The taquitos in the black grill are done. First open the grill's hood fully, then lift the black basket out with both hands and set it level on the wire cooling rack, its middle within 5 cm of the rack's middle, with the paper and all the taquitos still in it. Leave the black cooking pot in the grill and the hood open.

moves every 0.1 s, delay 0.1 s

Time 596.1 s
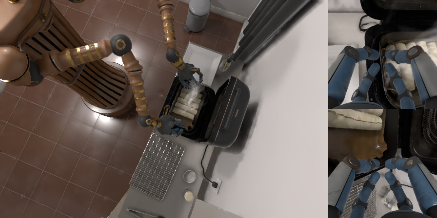C581 R525818270573567490526458413024t500478679i522500678m500522678r478500678e444724366 L554818343560567456511439421012t500517675i516500674m500486673r485500673e486748472

R499513500 L500512499t500486492i480500488m500520488r520499488e500507492
R499507500 L499506499t500480487i472500481m500528480r528499480
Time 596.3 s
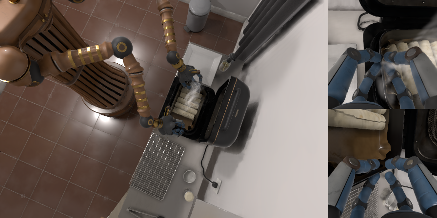C581 R526822270573567490526458413024t500478679i522500678m500522678r480501678e444726366 L555822343560567456511439422009t500516675i514500673m500487673r487502674e485750471

L499502499t500488492i481501487m499518487r519497486
Rr495498502 Lt500494496i489501493m499509494r511496493
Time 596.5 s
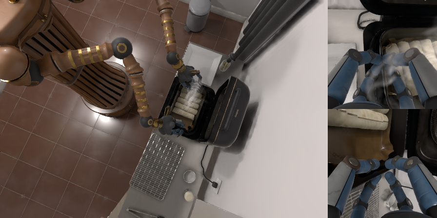C581 R526822270574567489526458413024t500478679i522500678m500522678r482502677e444727365 L555822343560567456511439422004t500513673i512499672m501490672r489503672e485750471

Rr495497503 Lt500499500i497501499m499501499r503496499
Rt500503500i498500500m500498500r497497503 Lt500497498i493501496m499505497r507496496
R499502500t500505500i496500500m500496500r500498502 L499502499t500487492i481501487m499518487r520496486
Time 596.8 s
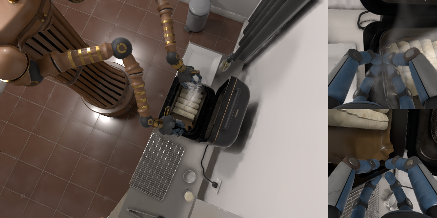C581 R526822270574567489526458413023t500479679i521500679m500521679r482502677e444727365 L555822343560567456511439422006t500514674i513499673m500489673r488503673e485750471

R499503500t500505500i496500500m500496500r501498502 L499503499t500481486i473501478m499527478r528496478
R499503499t500505500i495500500m500495500r502499502 L499503499t500481487i472501479
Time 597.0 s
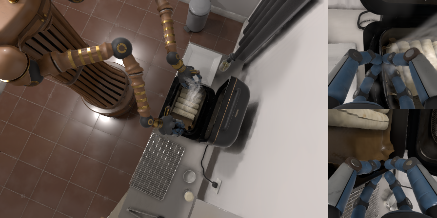C581 R526823270573567489526458413016t500483679i519500679m500519679r485501677e444727365 L555823343560567456511439422003t500513673i512499672m500490671r490503672e485751471

R499502499t500505500i495500500m500495500r501499502 Lm499526480
Rt500505500i495500500m500495500r502499501 Li473501479
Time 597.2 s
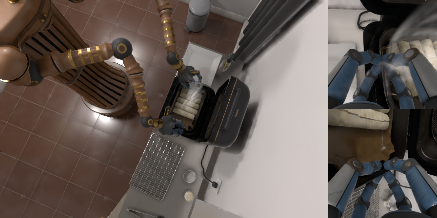C581 R526823270573567489526458413012t500485679i517500679m500517679r487501678e444727365 L555823343560567456511439422003t500513673i512499672m500491671r490503672e485751471

Rt500505500i497500500m500495500r503498501 Lm499525481
Rt500505500i500500499m500494500r503498501 Lt500482487
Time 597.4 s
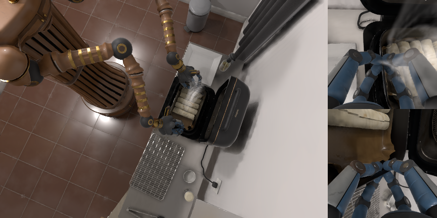C581 R526823270573567489526458413007t500488679i515500680m500514680r488501678e444727365 L555823343560567456511439422003t500513673i512499672m500491671r490503672e485751471

Rt500506499m500499499r504499500
Rt500503498i497500499m500496498r502499499
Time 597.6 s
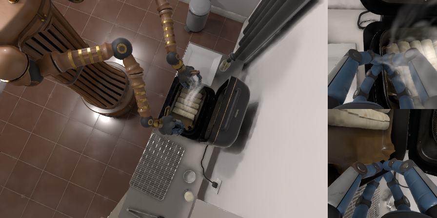C581 R526823270573567489526458413005t500489680i516500679m500514681r489501680e444727365 L555823343560567457511439422003t500513673i512499672m500491671r490503672e485751471

Rt500513492i481500490m500480488r517499489 Li473502479r526494480
Rt500524483i466500477m500464475r532498475
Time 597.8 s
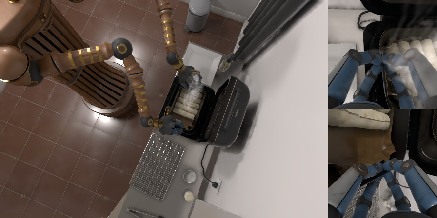C581 R526823270573567489526458413005t500490680i515500679m500514680r490502679e444727365 L555823343560567457511439422003t500513673i512499672m500491671r490503672e485751471

Rt500527480i463501472m500460469r537498470
R498495500500499499500t500524483i468501477m500465474r532498475 L498498500500500499500
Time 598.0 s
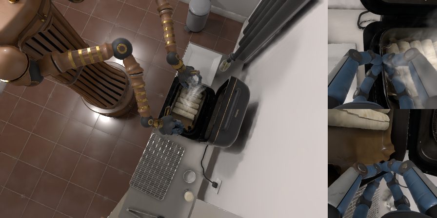C581 R526823270574567489526458413000t500492678i512499678m500512679r493500677e444727365 L555823343560567456511439422003t500513673i512499672m500491671r490503672e485751471

R498489500499499498500t500526481i465501473m500462470r533500472 L498492500499500498500
R498481499499500497500t500529478i462501469m500459466r537500468 L498483500498501497500
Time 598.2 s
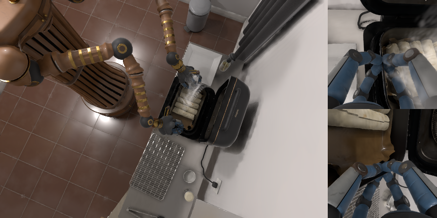C581 R526822270574566489526457414000t500492678i512499678m500511679r493500677e444727366 L555822343561566456511438422003t500512673i511498672m500490672r490503672e485751472

R497474500499500496500t500530477i461501467m500457464r538500467 L498474500498501497500
R496468500 L497468501499500498500e504485502
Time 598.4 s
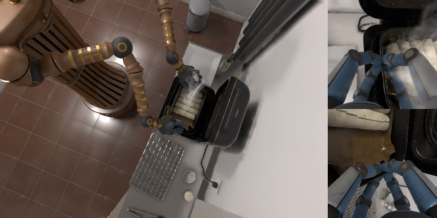C581 R526817270576564488524455414000t500492678i511499678m500511679r493500677e443724368 L555817343562564455509437423003t500512673i511498672m500490672r490503672e485750473

R497467500 L497465501e506480501
R498470498i461502468 L498469499e506480499
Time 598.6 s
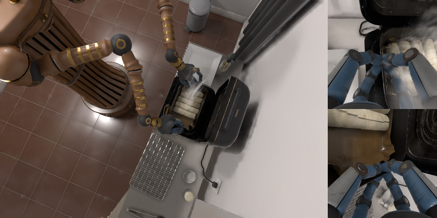C581 R526810271577563488524455414000t500492678i511499677m500511679r493500677e443720369 L555810343563563455509437423003t500512673i511498672m500490672r490503672e486746474

R499476498m500458464 L499475499
R499482498 L499481499
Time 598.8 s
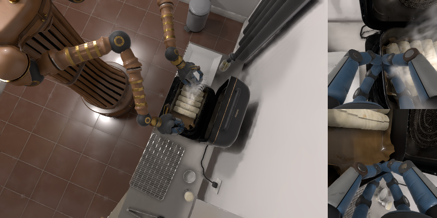C581 R526804270577563488524455414000t500491678i511499677m500511679r493500677e443716369 L555805343563563455509437423003t500512673i511498672m500490672r490503672e487742474

R498487499e501498499 L499487500
Re501503499 L498492501
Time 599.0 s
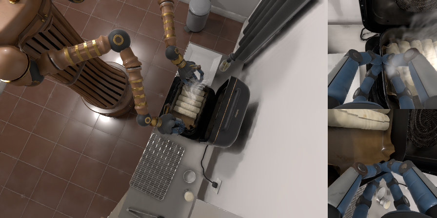C581 R526802270577563488524455414000t500491679i511499677m500511679r493500677e443715369 L555802343563563455509437423003t500512673i511498672m500490672r490503672e487741475

hold
L498498500i473502479r526493479
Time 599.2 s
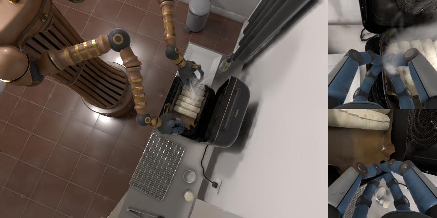C581 R526802270577563488524455414000t500491678i511499678m500511679r493500677e443715370 L555801343563564455509437423003t500512673i511498672m500490672r490503672e487740475

R498498499i462502469
hold
Rt500531476
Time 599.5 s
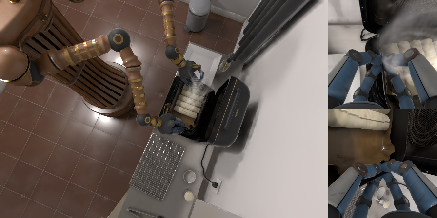C581 R526802270577563488524455414001t500491679i511499677m500511679r493500677e443715370 L555801343563563455509437423003t500512673i511498672m500490672r489502672e487740475

hold
hold
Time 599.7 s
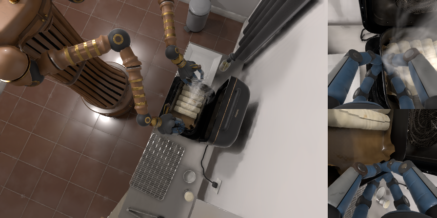C581 R526802270577563488524455414000t500491678i511499677m500511679r493500677e443715370 L555802343563563455509437423003t500512673i511498672m500490672r490502672e487740475

hold
hold
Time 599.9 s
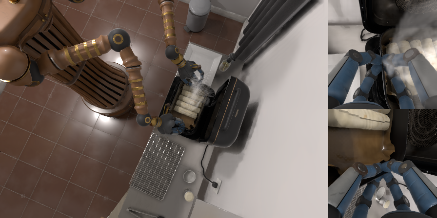C581 R526802270577563488524455414001t500491679i511499677m500511679r493501677e443715370 L555802343563563455509437423003t500512673i511498672m500490672r489502672e487740475

R497498499
R495497494 L495497495
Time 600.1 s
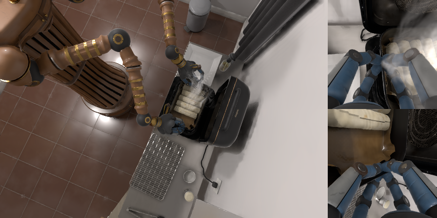C581 R526802270577563488524455414000t500491678i511499677m500511679r493500677e443715370 L555802343563563455509437423003t500512673i511498672m500490672r489502672e487740475

R492496488t499531476 L492496489
R488496480t499531476 L489495481
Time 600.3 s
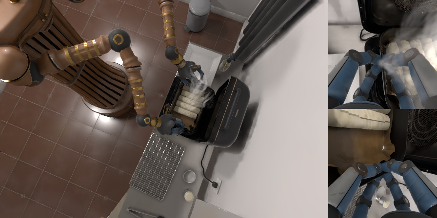C581 R525801269577563488524455414000t500491679i511499677m500511679r493500677e443715370 L554801341563563455509437423003t500512673i511498672m500490672r489502672e487740474

R485495473t499531476i462502470 L486494474
R482495466t499532476 L483494467500501499500e507501470
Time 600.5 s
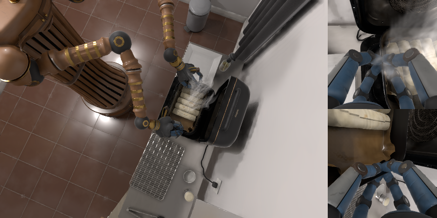C581 R523801264577563488524455414000t500491678i511499677m500511679r493500677e444715367 L552801337563563455509437423003t500512673i511498672m500490672r489502672e488741471

R478495461500500500500t499531476 L480495461e507502466
R476496457t499531476 L478496458e506504461
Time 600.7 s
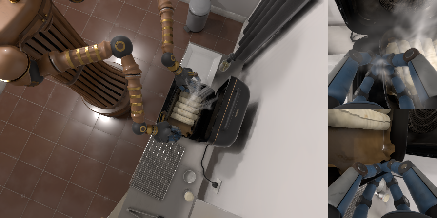C581 R519800256577563488524455414000t500491679i511499678m500511679r493500677e446715361 L549800329563563455508437423003t500512673i511498672m500490672r489502672e490741465

R475497455t499531476 L477497456e505503458
R475498455500500500500t499532475 L476496456500501500500m500527479r526492480e503504457
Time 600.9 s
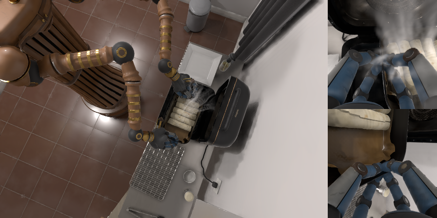C581 R513799244577563488523455414000t500491679i511499678m500511679r493500677e448717350 L543800316563563455508437423003t500512673i511498672m500490672r490502672e492742451

R475498455t499531476 L476497456e501504456
R476497456t499531475 L477497456e500501455
